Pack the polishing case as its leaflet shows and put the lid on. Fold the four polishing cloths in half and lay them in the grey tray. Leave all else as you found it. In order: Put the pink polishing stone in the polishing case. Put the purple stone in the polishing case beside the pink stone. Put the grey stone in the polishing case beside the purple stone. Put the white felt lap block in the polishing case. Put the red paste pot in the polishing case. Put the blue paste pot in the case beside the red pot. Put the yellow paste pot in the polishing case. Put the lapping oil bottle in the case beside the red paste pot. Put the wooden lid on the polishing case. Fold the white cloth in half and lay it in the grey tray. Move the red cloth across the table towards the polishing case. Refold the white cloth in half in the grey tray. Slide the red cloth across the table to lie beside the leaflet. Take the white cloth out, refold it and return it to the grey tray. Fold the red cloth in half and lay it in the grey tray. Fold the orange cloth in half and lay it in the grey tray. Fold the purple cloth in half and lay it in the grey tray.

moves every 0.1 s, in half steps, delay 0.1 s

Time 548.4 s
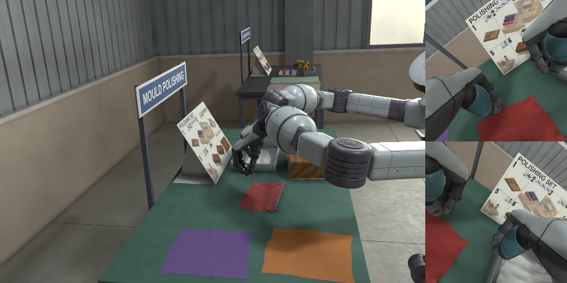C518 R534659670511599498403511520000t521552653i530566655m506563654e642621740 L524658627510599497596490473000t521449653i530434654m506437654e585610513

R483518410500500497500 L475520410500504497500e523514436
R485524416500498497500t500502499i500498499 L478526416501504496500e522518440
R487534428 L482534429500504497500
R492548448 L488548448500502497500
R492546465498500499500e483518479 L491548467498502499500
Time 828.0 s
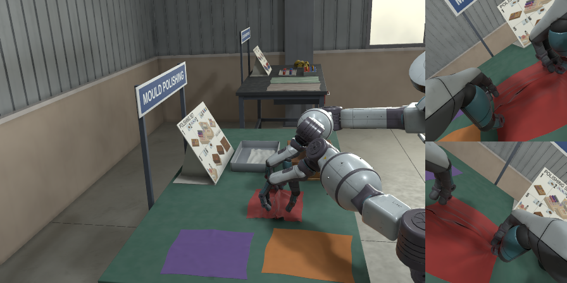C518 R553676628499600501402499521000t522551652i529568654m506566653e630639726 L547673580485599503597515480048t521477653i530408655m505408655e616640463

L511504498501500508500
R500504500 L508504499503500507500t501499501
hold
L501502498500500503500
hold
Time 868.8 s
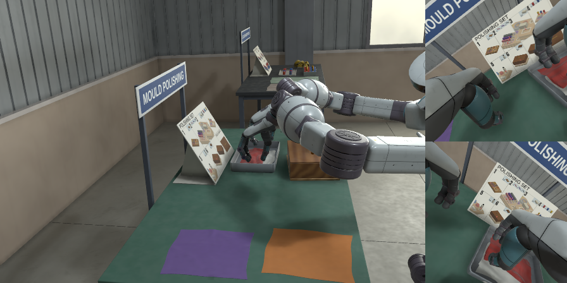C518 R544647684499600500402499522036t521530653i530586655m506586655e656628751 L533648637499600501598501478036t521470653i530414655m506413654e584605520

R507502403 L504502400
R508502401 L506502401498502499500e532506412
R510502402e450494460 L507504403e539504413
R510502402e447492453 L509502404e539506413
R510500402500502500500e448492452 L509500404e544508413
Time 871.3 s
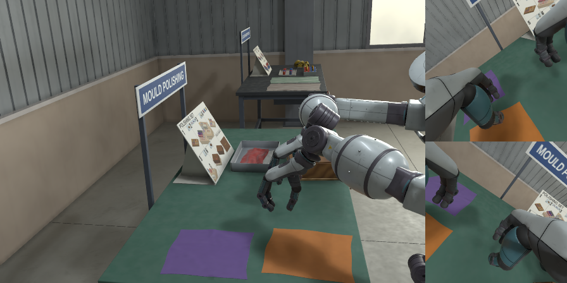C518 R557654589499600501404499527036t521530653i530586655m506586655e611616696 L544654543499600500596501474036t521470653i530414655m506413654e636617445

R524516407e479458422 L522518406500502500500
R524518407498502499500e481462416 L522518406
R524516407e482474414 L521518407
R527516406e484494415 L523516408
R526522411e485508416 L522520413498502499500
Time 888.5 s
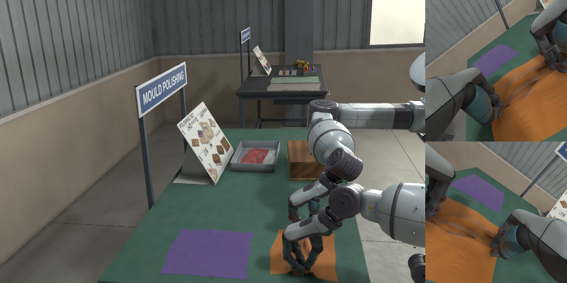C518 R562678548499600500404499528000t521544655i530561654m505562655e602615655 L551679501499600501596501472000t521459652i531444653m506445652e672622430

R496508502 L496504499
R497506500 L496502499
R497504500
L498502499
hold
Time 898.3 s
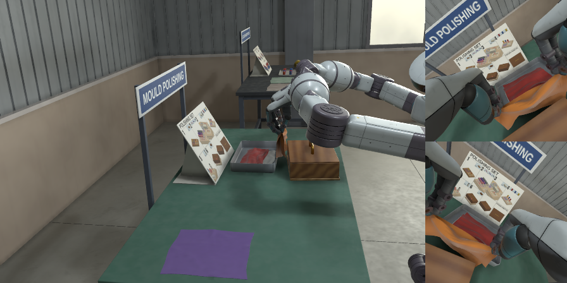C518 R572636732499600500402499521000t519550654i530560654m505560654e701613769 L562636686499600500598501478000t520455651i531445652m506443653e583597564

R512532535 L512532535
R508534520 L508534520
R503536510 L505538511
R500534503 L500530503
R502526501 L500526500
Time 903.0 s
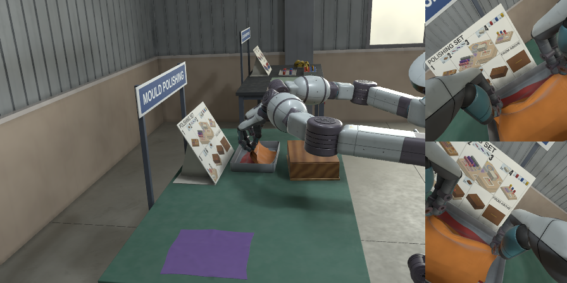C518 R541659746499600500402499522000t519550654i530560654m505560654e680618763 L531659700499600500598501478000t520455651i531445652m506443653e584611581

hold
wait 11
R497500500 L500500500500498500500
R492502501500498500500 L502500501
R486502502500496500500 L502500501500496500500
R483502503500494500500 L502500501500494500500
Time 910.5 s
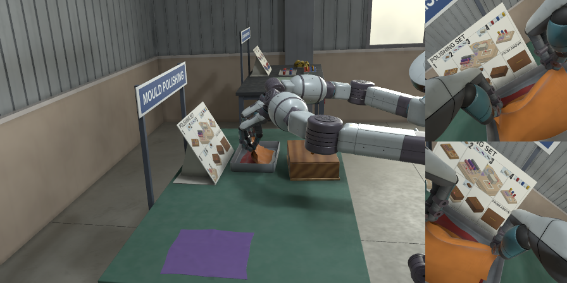C518 R538656747499600500402499518000t519550654i530560654m505560654e676617762 L532659700499600500598501481000t520455651i531445652m506443653e585610582

R525486496500508500500 L502500501500508500500
R526488494500508500500 L500500500500508500500
R525490493500508500500 L500500500500508500500
R525492493500508500500 L500500500500508500500
R525494493501508498500 L500500500501508498500
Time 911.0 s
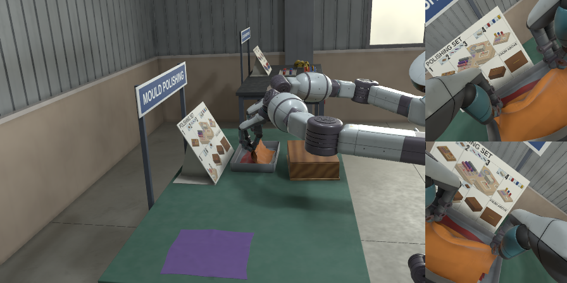C518 R544653745498600500403498525000t519550654i530560654m505560654e681616764 L532659700499600500597501474000t520455651i531445652m506443653e585611581

R526494491501508498500 L500500500501508498500
R527494490498508499500e518490505 L500500500500508500500
R527494490500508500500 L500500500500508500500
R527496490500508500500 L500498500500508500500
R525500488500508500500 L501500498500508500500
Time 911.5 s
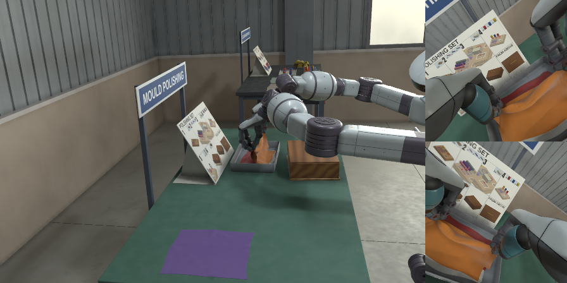C518 R550652743498600501405498531000t519550654i530560654m505560654e686615765 L532659701499600500595501468000t520455651i531445652m506443653e584611579

R524500487498508499500 L498502499500508500500
R522500489501508498500 L498502499502508501500
R521500488501508498500 L500500500500506500500
R520500489500506500500 L500498500500506500500
R515498493498504499500
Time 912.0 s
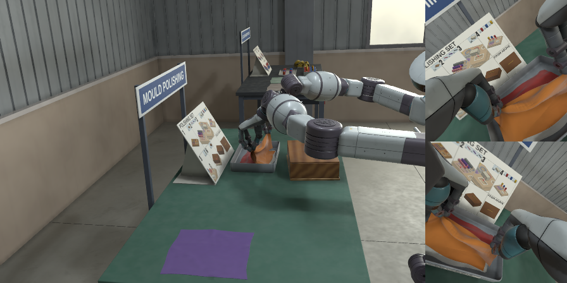C518 R556652740499600501408499538000t519550654i530560654m505560654e690615766 L532659700499600500593501462000t520455651i531445652m506443653e584612577

R510500497498504499500 L500500500500504500500
R504500498
L500502500
hold
hold
hold
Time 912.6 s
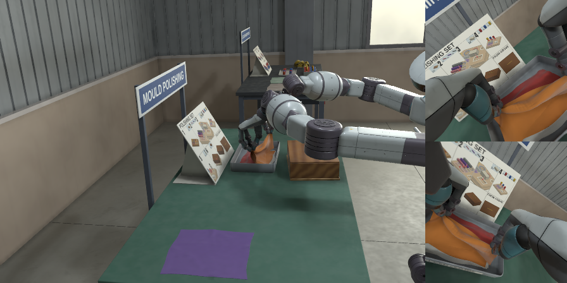C518 R558652739499600500408499540000t519550654i530560654m505560654e691615767 L532659700499600500592501460000t520455651i531445652m506443653e583613577

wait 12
L501496498
L504492498
R501500498 L505488496
R503498500 L507486493
R504498498 L509484491
L511484491
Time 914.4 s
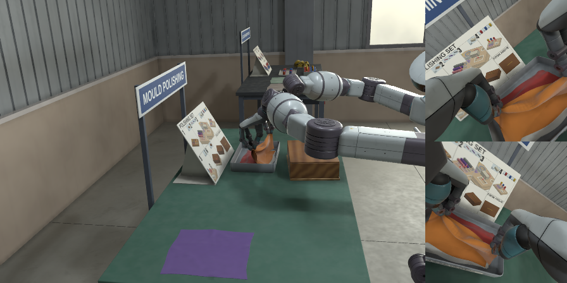C518 R558652739499600500408499540000t519550654i530560654m505560654e691615767 L533657700499600500592501460000t520455651i531445652m506443653e583612576

R503500500500498500500 L515484493
L516486491500498500500e499484492
L516488491
L519488491
L516488491
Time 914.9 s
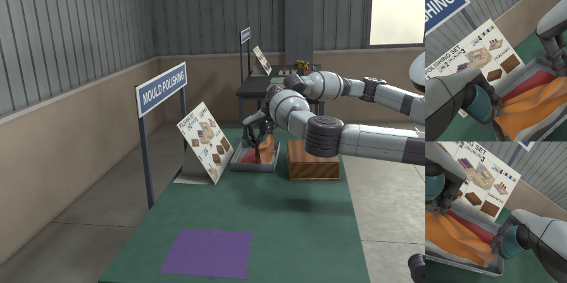C518 R559652739499600500408499539000t519550654i530560654m505560654e692616767 L537653698499600500592501461000t520455651i531445652m506443653e583609573

R501500498500498500500 L516492491
L512494494498498499500
L508496496
hold
L501500498
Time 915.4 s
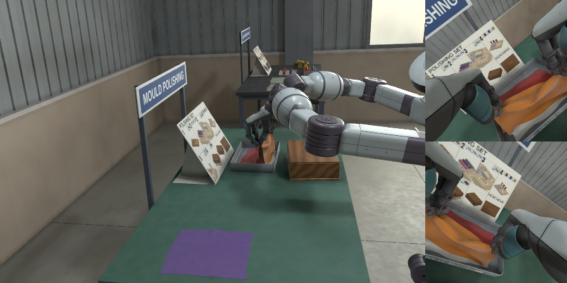C518 R559651739499600500408499538000t519550654i530560654m505560654e692616767 L540651696499600500592501461000t520455651i531445652m506443653e583608571

R500500500
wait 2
R499504502 L499504502
R499508502500498500500 L499508502
R496514502e500496500 L496512502500498500500
R493516503500498500500 L494516501
R487516501 L490520500502498501500
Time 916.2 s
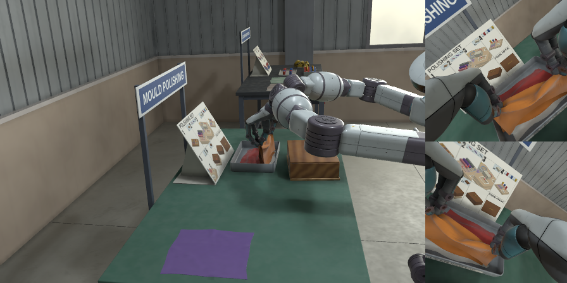C518 R558653739499600500407499538000t519550654i530560654m505560654e692616767 L540652696499600500592501462000t520455651i531445652m506443653e583608571

R483516503500498500500 L486520502
R481516503 L483520503500498500500
R479518505 L482518505e501506508
R481518503 L482518505e501504508
R479516505 L482516505e501506506
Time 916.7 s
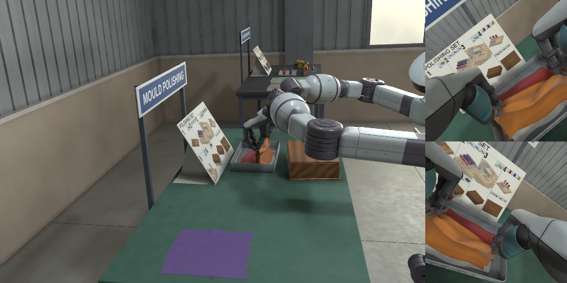C518 R554657740499600500407499537000t519550654i530560654m505560654e689617766 L537657696499600500593501463000t520455651i531445652m506443653e582611573

R481514503 L482516505e501510506
R481518506 L482518505e501510506
R481518506 L481518506
R482518505 L482520505
R483520503 L483520503
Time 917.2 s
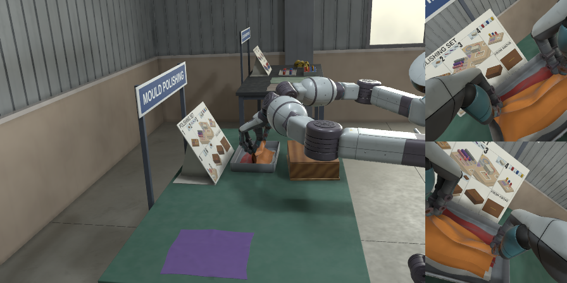C518 R550661741499600500407499537000t519550654i530560654m505560654e685618765 L532661698499600500593501463000t520455651i531445652m506443653e583613575

R485522504 L483520503
R488522504 L485520504
R488522504 L487522505
R488522504 L489522505
R488524504 L489522502
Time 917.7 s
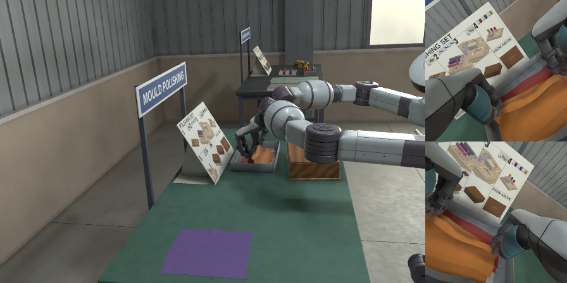C518 R546666742499600500407499537000t519550654i530560654m505560654e683620764 L528667699499600500593501463000t520455651i531445652m506443653e583616577

R490522503 L492522501
R493518503 L493518503
R496512502 L496514502
R496510502 L498508503
L497506500
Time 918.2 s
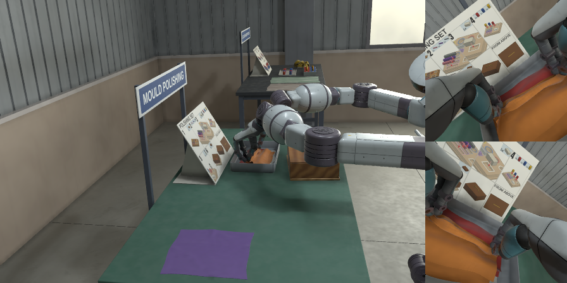C518 R544671743499600500407499537000t519550654i530560654m505560654e681621764 L526671699499600500593501463000t520455651i531445652m506443653e583619578

hold
hold
hold
R497500500
R493500503500498500500 L500500500500498500500
R490498503500496500500 L500500500500496500500
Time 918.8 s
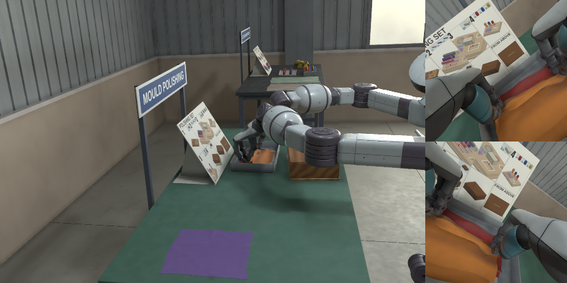C518 R543672743499600500407499537000t519550654i530560654m505560654e681622764 L526672699499600500593501463000t520455651i531445652m506443653e583620578

R489498505500496500500 L500500500500496500500
R490498503500496500500 L500500500500496500500e502492501
R490498503
hold
hold
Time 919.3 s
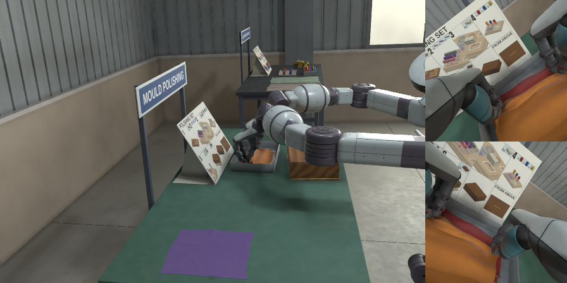C518 R541672744499600500406499534000t519550654i530560654m505560654e679622763 L526672699499600500594501466000t520455651i531445652m506443653e583619579

hold
hold
R497500500500498500500t505522491i499488495m501495497 L497498500500498500500t503487496i498507497m500501499
R494500501t503508496i500501499m501505499 Lt502495498i499496500m500491500
R494500501500496500500t502491499i500514501m501515500 L497498500500498500500t502505501i501482502m500481502
R494498501t502485500i500514500m501515500 L497500500500498500500t502510502i501476502m500485500
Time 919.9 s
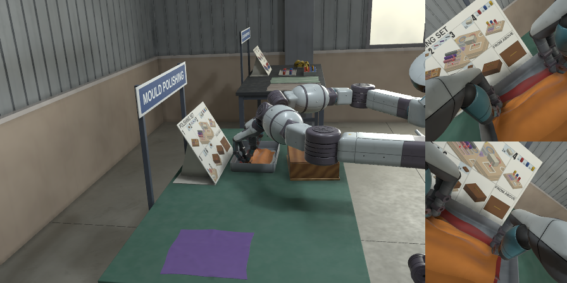C518 R540672744499600500406499533000t519550653i530562654m506563654e678622763 L526672699499600500594501467000t519455651i530443653m506438653e584619579

R496498502t502485501i500516501m500515501 Lt502509502m500485501
Rm500508501 Li499489500m500492501
Rt500497500i500505500
hold
hold
hold
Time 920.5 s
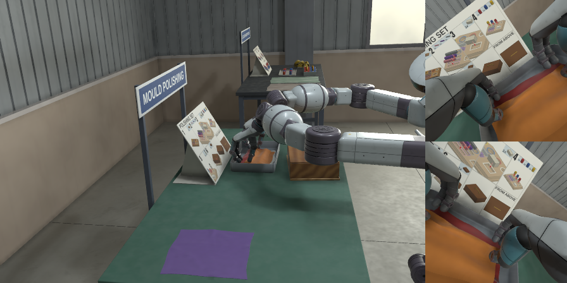C518 R539671744499600500405499532024t521535653i530580655m506581655e678622762 L525672700499600500595501468024t521464653i530420654m506420655e584619579

hold
R500494500 L500494500500498500500
R500488500500498500500e500490500 L500488500
R500480500e500486500 L502478501500498500500
R500476500500496500500 L501474498500496500500
R500470497500496500500 L502466497500494500500
R500464497500494500500 L505462493500494500500
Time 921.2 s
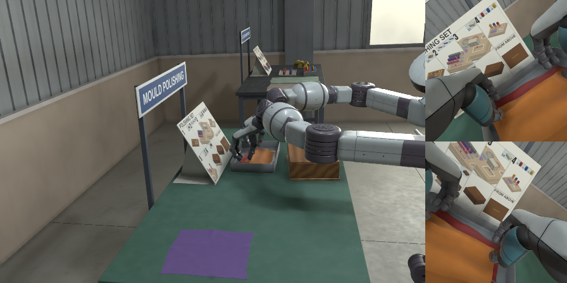C518 R539668745499600500405499530024t521535653i530580655m506581655e678620762 L525668699499600500595501470024t521464653i530420654m506420655e584617580

R498460496500494500500 L507458493500494500500
R501458496500494500500 L508458489500494500500e500472493
R500458493500494500500 L510458490500494500500e501468491
R502460494500494500500 L509462487500494500500
R501466496500494500500 L510466490
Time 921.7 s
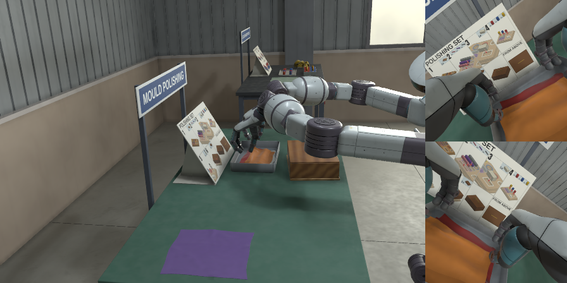C518 R539658744499600500403499526025t521535653i530580655m506581655e677617762 L527658697499600500597501475024t521464653i530420654m506420655e584611578

R500474497 L507472490498496499500
R500480497500496500500 L505480493498496499500
R500484497 L503486495
L502492497
hold
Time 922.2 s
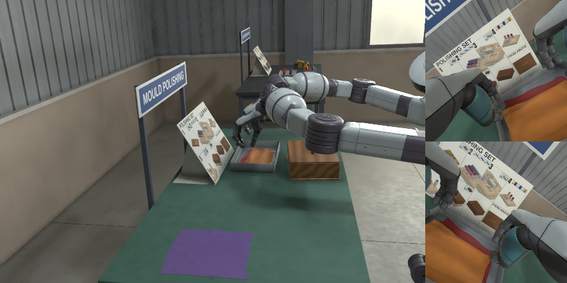C518 R539652742499600500402499522025t521535653i530580655m506581655e677615762 L529652695499600500598501478024t521464653i530420654m506420655e584608577

R500500500
hold
hold
R500500493t500497500i500504500m500503500 L499498494t500504500i500497500m500496500
R499498484t500493500i500507500m500507500 L499498484t500507500i500493500m500493500
R495498472t500490500i500510500m500510500 L495498472t500510500i500490500m500490500
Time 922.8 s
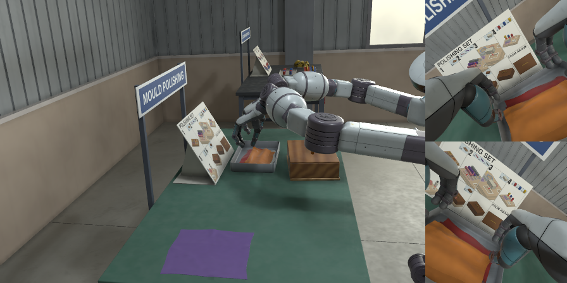C518 R539651742499600500402499522028t521534653i530582655m506582655e677615762 L529651694499600500598501478028t521466653i530418654m506418655e584607577

R495498462t500491500i500509500m500509500e489488495 L494498464t500509500i500491500m500491500
R494498452 L493496454t500506500i500494500
R492496445 L493496447e491496443
R491496435 L490496434e491494433
R490494427 L488496426e492494428
